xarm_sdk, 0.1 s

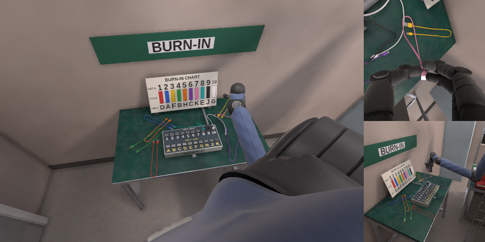R 541 -793 159, 14 -45 -88, 34 -81 47, 2, tips 0 -16 159, 15 4 160, -15 14 161. Base. Head -35 50. Camera 116 -52 953, 52 -36 -77, -57 -82 0
arm.set_servo_cartesian([541.3, -792.8, 159.2, 151.9, 2.0, 21.5])
arm.set_gripper_position(12)
arm.move_thumb(0.0, -15.6, 159.4)
arm.move_index(15.2, 4.1, 160.1)
arm.move_middle(-15.2, 14.0, 161.3)
base.move(0.0, 0.0, 0.0)
head.move(-34.9, 50.1)

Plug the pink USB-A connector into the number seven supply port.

arm.set_servo_cartesian([569.0, -770.5, 177.0, 143.7, -5.3, 16.3])
arm.set_gripper_position(0)
arm.move_thumb(0.0, -6.1, 154.2)
arm.move_index(15.2, -2.0, 156.4)
arm.move_middle(-15.2, 3.8, 156.2)
base.move(-0.1, -0.2, 0.0)
head.move(-34.8, 50.0)
